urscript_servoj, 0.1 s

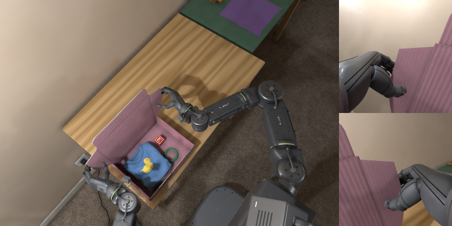R joints 86 55 -90 119 3 -70 149, 623 -185 205, 80 44 -41, 58 -75 32, 40, tips 12 13 104, 18 65 105, 3 65 105, -11 66 102, -24 68 92. L joints 95 54 -101 117 5 -65 154, 634 177 204, 78 -48 -41, -61 -72 -32, 39, tips 13 -14 104, 18 -66 105, 3 -66 105, -11 -66 102, -24 -68 92. Torso joints 563. Base. Camera 275 125 1116, 27 -29 -92, -78 -62 -4
servoj([1.5023, 0.9631, -1.5785, 2.0811, 0.0595, -1.2169, 2.5991]) # right
rq_move(129) # right
set_thumb([0.012, 0.013, 0.104]) # right
set_index([0.018, 0.065, 0.105]) # right
set_middle([0.003, 0.065, 0.105]) # right
set_ring([-0.011, 0.066, 0.102]) # right
set_little([-0.024, 0.068, 0.092]) # right
servoj([1.6592, 0.9353, -1.7643, 2.0340, 0.0811, -1.1380, 2.6926]) # left
rq_move(131) # left
set_thumb([0.013, -0.014, 0.104]) # left
set_index([0.018, -0.066, 0.105]) # left
set_middle([0.003, -0.066, 0.105]) # left
set_ring([-0.011, -0.066, 0.102]) # left
set_little([-0.024, -0.068, 0.092]) # left
set_torso([0.563])
set_base([0.000, 0.000, 0.0000])

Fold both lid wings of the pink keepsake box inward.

servoj([1.4965, 0.9766, -1.5761, 2.1139, 0.0551, -1.2359, 2.6003]) # right
rq_move(128) # right
set_index([0.018, 0.066, 0.105]) # right
servoj([1.6566, 0.9543, -1.7606, 2.0758, 0.0783, -1.1609, 2.6901]) # left
rq_move(128) # left
set_thumb([0.013, -0.013, 0.104]) # left
set_base([0.000, 0.000, 0.0001])
